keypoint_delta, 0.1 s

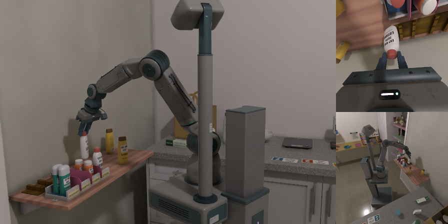R -407 372 1620, -39 89 25, -52 1 -85, 28. Base. Camera 1501, 0 17 99, 100 2 0

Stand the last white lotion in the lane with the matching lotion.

R508503473511501502510500525
